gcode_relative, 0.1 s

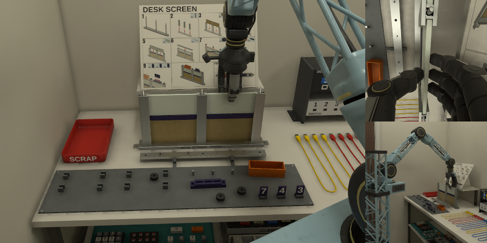R 792 -199 208, 9 -4 -99, 90 -43 10, 5, tips 0 -16 176, 30 13 178, 0 13 179, -30 13 178. Base. Camera -116 449 761, 76 -39 -52, -46 -89 -1

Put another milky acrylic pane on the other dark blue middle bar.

G91 G1 X0.1 Y0.0 Z5.1 A0.0 B0.0 C0.0 S6.6
M100 (index) 0.0 1.0 0.2
M100 (middle) 0.0 1.1 0.2
M100 (ring) 0.0 0.9 0.2
